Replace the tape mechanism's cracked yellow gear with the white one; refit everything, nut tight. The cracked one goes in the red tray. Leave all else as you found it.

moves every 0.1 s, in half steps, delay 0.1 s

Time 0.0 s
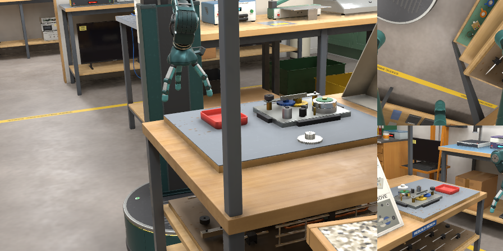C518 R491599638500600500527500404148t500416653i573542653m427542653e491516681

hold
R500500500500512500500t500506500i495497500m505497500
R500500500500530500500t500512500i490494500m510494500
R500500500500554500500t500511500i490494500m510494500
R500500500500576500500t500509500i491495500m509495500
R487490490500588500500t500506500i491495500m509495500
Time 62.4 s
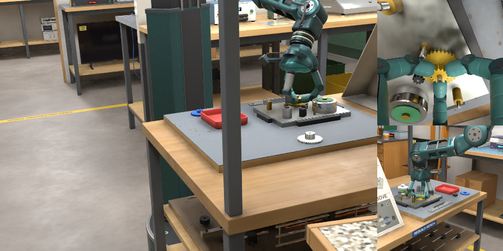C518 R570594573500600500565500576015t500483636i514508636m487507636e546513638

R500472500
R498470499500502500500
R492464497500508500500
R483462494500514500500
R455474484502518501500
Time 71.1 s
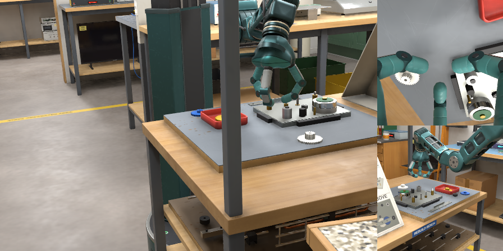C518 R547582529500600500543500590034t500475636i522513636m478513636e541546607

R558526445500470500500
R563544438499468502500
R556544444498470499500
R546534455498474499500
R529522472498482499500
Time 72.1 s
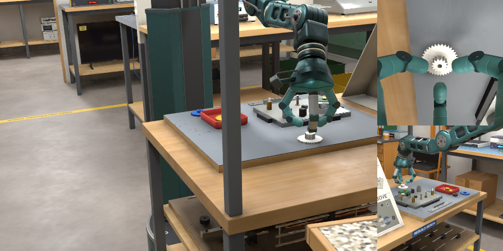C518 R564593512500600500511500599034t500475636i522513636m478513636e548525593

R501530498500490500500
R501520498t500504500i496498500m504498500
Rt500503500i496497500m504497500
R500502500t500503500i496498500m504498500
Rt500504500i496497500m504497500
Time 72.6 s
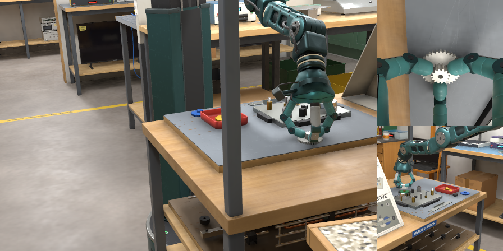C518 R565598512500600500504500600021t500482637i516509637m483510637e548522591

Rt500504500i496497500m504497500
Rt500499500i500500499m502499500
Rt500504496i494496495m506496495
R500498500t500509493i487493490m512493490
R500484500500504500500t500511492i485491489m514492489
R501464503500510500500t500509494i486492490
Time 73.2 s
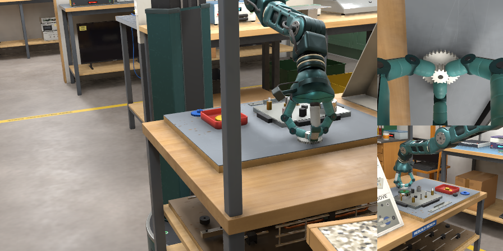C518 R565598512500600500505500600015t500484636i514508636m487508636e548522591

R501448515500516500500
R501440532500520500500t500510494i485491489m514492489
R506458560502522501500t500511493i484490488m515491488
R508478584502522501500
R508492594502524501500
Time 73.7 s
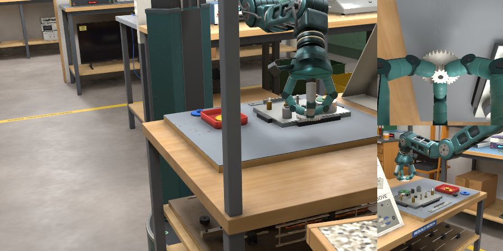C518 R565586519500600499520501598015t500485636i514508636m487508636e549535599

R507496598502526501500i484490487
R507496598502524501500
R509496599502524501500
R509496599504526501500
R508498596504526501500
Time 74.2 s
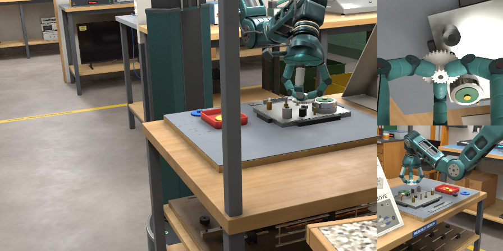C518 R567584546500600498542501591014t500485636i514508636m487508636e549552618

R508500594502524501500
R508502590502522501500
R506510570502520501500
R504520546502518501500
R502518524504512501500
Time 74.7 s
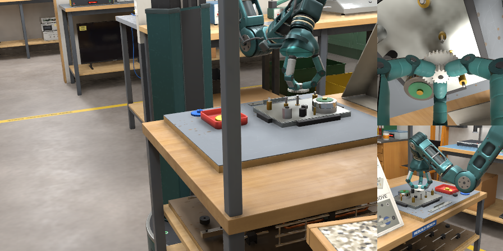C518 R569584570500600499561501580014t500485636i514508636m487508636e549560632

hold
hold
hold
R500502500
R501506498
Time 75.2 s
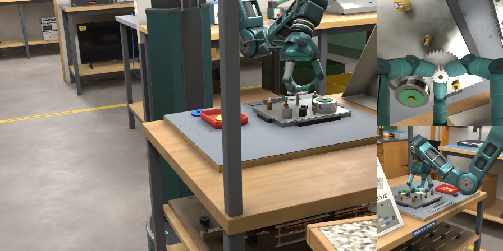C518 R570587573500600500565500576014t500485636i514508636m487508636e549561634

hold
R500504500
R500504500
R500506500
R500506500
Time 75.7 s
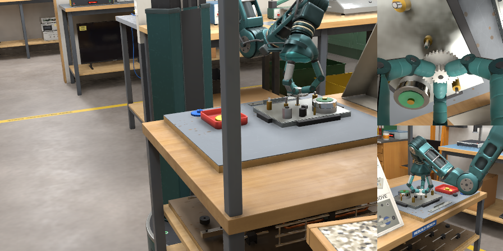C518 R570588573500600500565500576014t500485636i514508636m487508636e549561634

R500506500
hold
hold
hold
R500508500
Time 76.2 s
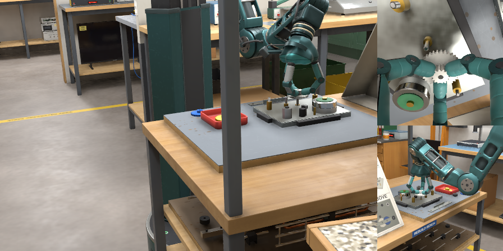C518 R570589573500600500565500576014t500485636i514508636m487508636e548562634

R500518500
R500522500
R500518500
R500514500
R500510500
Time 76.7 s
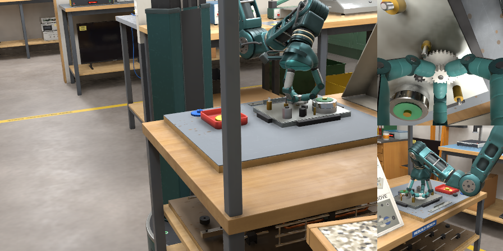C518 R570593573499600500565500576014t500485636i514508636m487508636e547562636

R500506500
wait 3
R500502500t500505497i491494494m509495494
Rt500501500i499500500m501500500
Rt500499500i501500500m499500500
R500498500t500498500i501501500m498501500
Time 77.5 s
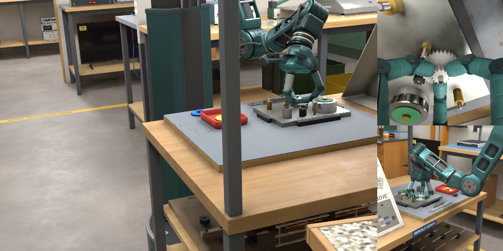C518 R570595573500600500565500576015t500484636i514508636m487508636e547563636

R500482500t500498500i502501500m498501500
R498462499t500497500i502501500m498501500
R481456500t500493500i506504500m494503500
R460462500i505503500
R432482501
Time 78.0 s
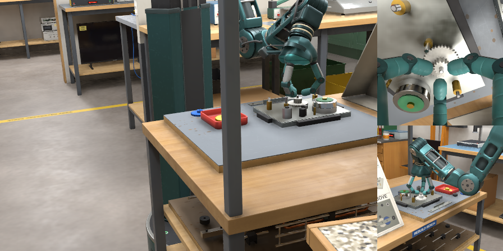C518 R568588573500600500565500576024t500479636i518510636m483510636e548562634

R410500501m498501500
R402510501
R400512500500498500500
R400512500
R399514502
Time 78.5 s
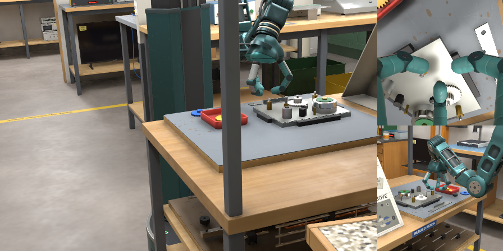C518 R545587573500600500564500577032t500475636i521512637m479512636e537565638

R401514503
R402512501
R402512501499498502500
R404514501
R416512502
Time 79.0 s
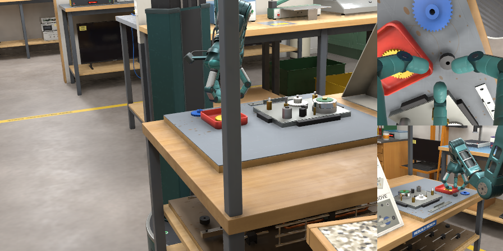C518 R517591573500600500563500577032t500475636i521512637m479512636e528567643

R434508501
R462504499
hold
hold
R502500501
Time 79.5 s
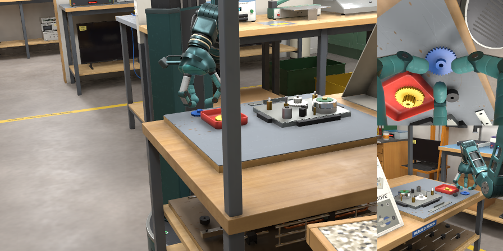C518 R502593573500600500563500578032t500475636i521512637m479512636e524567644

R502502501t500504500i497499500m502499500
R502516501t500506500i496497500m504498500
R503528503
R503526503t500504500i495497500m504498500
R502520501t500503500i496497500m504498500
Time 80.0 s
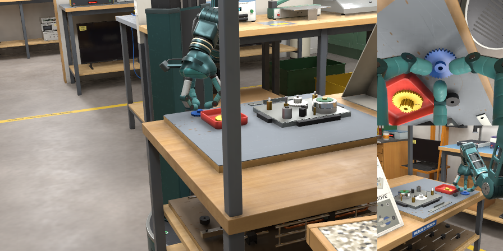C518 R503596574500600500563500578024t500480636i518510637m482510636e524568646

R500512500t500503500i495497500m504498500
Rt500503500i495497500m504498500
Rt500504500m504498500
Rt500499500i501500500m504498500
Rm502499500
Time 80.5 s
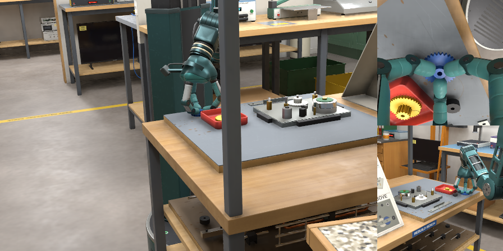C518 R503599574499600500563500578013t500485637i512507637m487507636e524568647

Rt500505496i492495494m507496495
R500500500t500512492i484491488m514492488
R503486499t500516489i479488483m518489483
R509470499500502500500t500511493i484491488m514492488
R535462498500506500500t500510494i485492489m513493489
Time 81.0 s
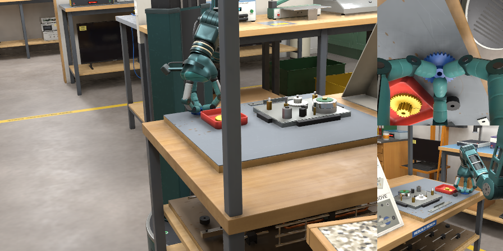C518 R504597573500600500563500577010t500486635i512507636m489506635e524568646

R563464497500506500500
R583472494500506500500
R594478494501508498500t500511493i484491487m514492488
R598482493501508498500t500510494i485492488m513492489
R600482494500508500500t500511492i483491486m515491487
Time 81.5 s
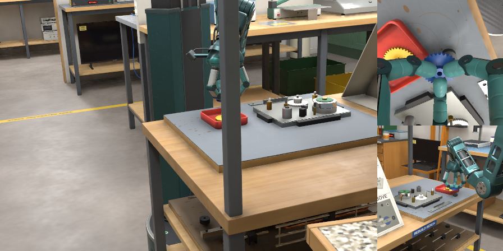C518 R524589572500600500568500573010t500486635i512507636m489506636e529567641

R599482496500508500500t500513491i482490484m517490485
R598482493501508498500t500512492i482490485m516491486
R596484492501508498500i482490484m517490485
R594484494501506498500t500510494i485492488m513493489
R578486496501506498500i485492488
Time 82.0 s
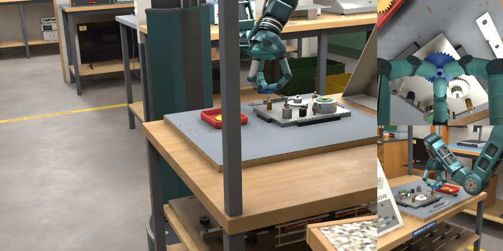C518 R551584570499600499574501568010t500486636i512507636m489506636e540563634

R561488497501506498500i485492488
R532492499i485492488
R509498499
hold
hold
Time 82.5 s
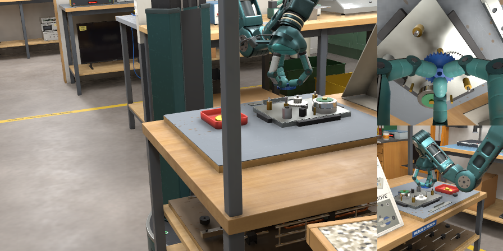C518 R561582570500600500576500565010t500486636i512507636m489506636e547560630

R500500500
hold
R500502500e498488506
Re494478511
R499500502e493476512
Re494480511
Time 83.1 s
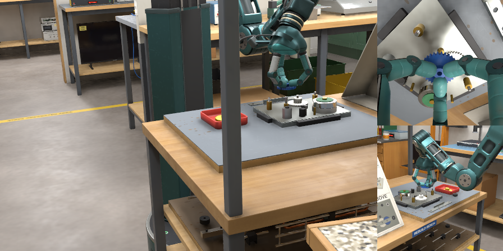C518 R562582570500600500576500565010t500486636i512507636m489506636e547557631

Ri484493488e497484508
R500500500i484493488
Ri484493488
Ri484493488
Ri484493488
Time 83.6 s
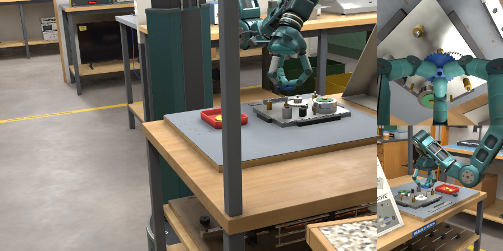C518 R561582570500600500576500565010t500486636i512507636m489506636e546554633

Ri484493488m513493490
Ri484493488
Ri484493488
Ri484493487
R500514500i484493487
R500532500i484493487
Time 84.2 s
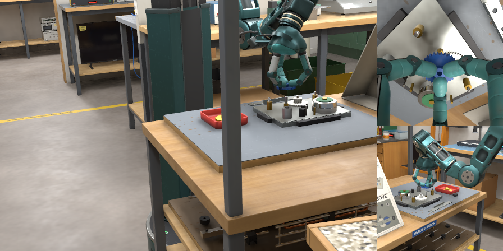C518 R561582570500600500576500565010t500486636i512507636m489506636e546554633

R500528500i484493487
R500512500i484493487
Ri484493487
Ri484493487
Ri484493487
R500502500i484493487
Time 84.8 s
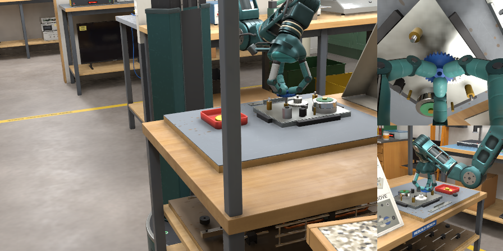C518 R561587570500600500576500565010t500486636i512507636m489506636e545555634

R502504501i484493487
R502506501i484493487
R500506500i484493487
R500506500i484493487
R500506500i484493487
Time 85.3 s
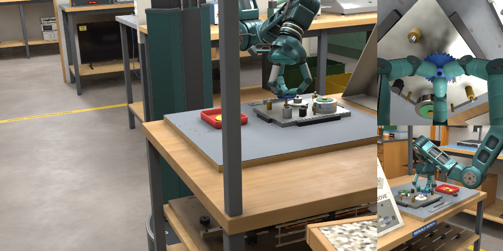C518 R562588570500600500576500565010t500486636i512507636m489506636e545555635

R500506500t500511493i482492486m514492488
Rt500512492i481492484m516491487
Ri481492484
Ri481492484
Ri481492484m515492487
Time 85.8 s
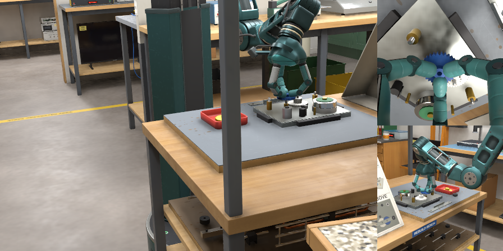C518 R562589570500600500576500565010t500486636i512507636m489506636e544556635

R500504500t500510494i483494487m513493490
R500508500i483494487
R500512500i483494487
R500512500i483494487
R500512500i483494487
R500510500i483494487
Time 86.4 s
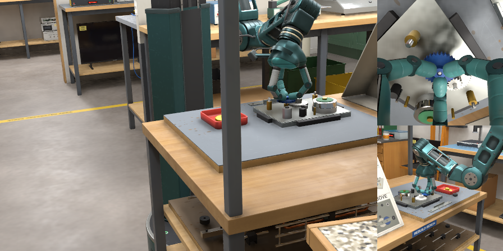C518 R562591570500600500576500565010t500486636i512507636m489506636e544556636

R500506500i483494487
Ri483494487
Ri483494487
Ri483494487
Rt500509494i485494488m512494490
R500502500t500504497i493497495m506497496
Rt500499500i500500501m500500501
R500502500i501501500m499501500
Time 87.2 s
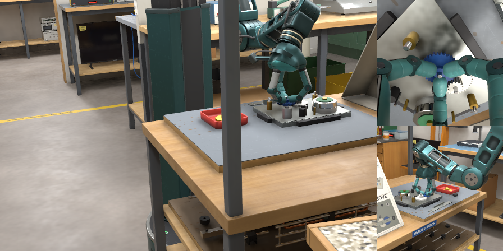C518 R562593570500600500576500565010t500486636i512507636m489506636e544556636

R500500500t500498500i502501500m498501500
R500486500t500498500i502501500m498501500
R500468500t500496500i503502500m497502500
R498468518500496500500t500497500i503502500m496502500
R494482545502490501500
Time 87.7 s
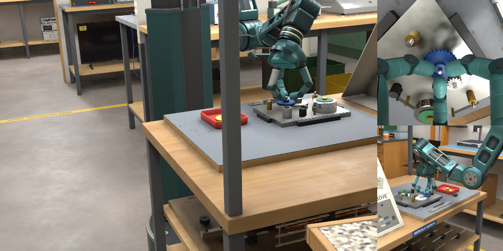C518 R562589570500600500576500565017t500482636i514508637m486508637e544556635

R492502569502486501500
R491520584500486500500
R490528581500486500500
R490524569500486500500
R495516543502490501500
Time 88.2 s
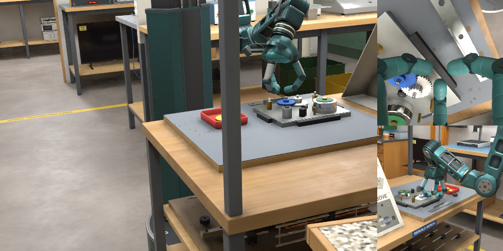C518 R559591588500600500568500574022t500480636i517510637m483510637e537561650

R498506516
hold
hold
R500518500500500500500t500504500i496498500m503498500
R499534502500498500500t500505500m504497500
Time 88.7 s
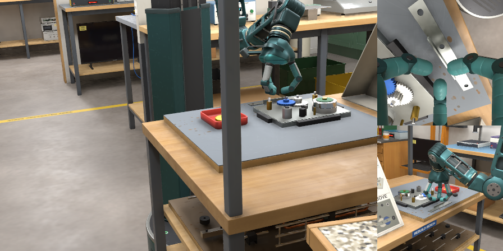C518 R559593594500600500564500577022t500480636i517510637m483510637e534562655

R499532502t500505500i496497500
R500522500t500504501i495497500m505497500
Rt500504501m504497500
Rt500504500i499500500m505497500
R503502499t500505500m505497500
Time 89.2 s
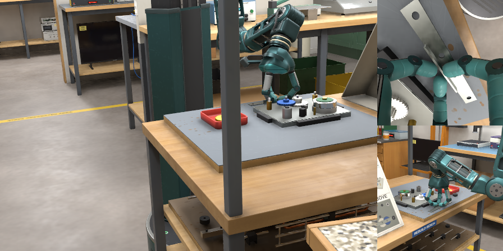C518 R559599594500600500563500577008t500487637i511506637m489506637e533562658

Rt500505500m502499500
Rt500505500m499500500
Rt500502498i496498498m504498497
R500498500t500506494i490494493m511494491
R500486500t500510490i484491488m516491486
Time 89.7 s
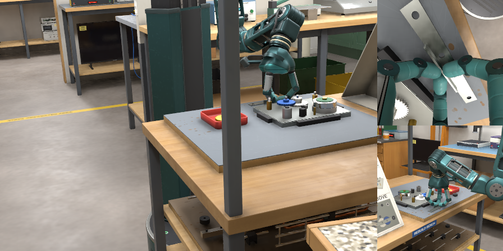C518 R559599594500600500563500577002t500492637i511506636m493504637e533562657

R501470496t500511490i484491486m516491485
R507460479
R513456458500502500500
R518462438
R525466426
